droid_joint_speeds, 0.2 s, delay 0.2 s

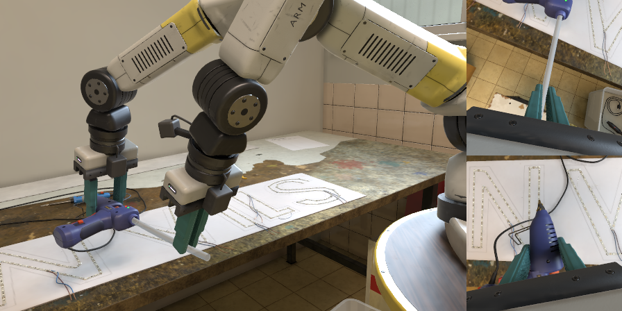R joints -25 59 -42 68 21 48 25, 801 -159 135, 25 -17 -95, -56 -83 0, 48. L joints -37 30 -26 122 59 15 103, 585 -13 144, 35 -26 -90, -59 -81 0, 9. Camera 411 521 422, 16 -96 -24, -99 -16 -4

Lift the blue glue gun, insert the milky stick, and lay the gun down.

[0.00, 0.00, 0.00, 0.00, 0.00, 0.00, 0.00, 0.66, -0.05, 0.05, -0.05, -0.08, -0.05, 0.06, 0.08, 1.00]
